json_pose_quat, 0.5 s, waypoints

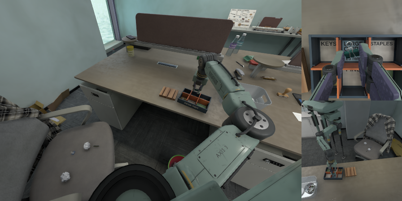R 665 -542 844, 17 -21 -96, -80 -59 -1, 23. Base. Camera 231 -29 1336, 65 -25 -72, -36 -93 0
{"arm": {"position": [0.665, -0.542, 0.844], "rotation": [0.057, 0.884, -0.447, 0.124], "gripper": 0.023}, "base": [0.000, 0.000, 0.000]}

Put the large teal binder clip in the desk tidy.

{"arm": {"position": [0.666, -0.549, 0.844], "rotation": [0.061, 0.884, -0.447, 0.120], "gripper": 0.000}}
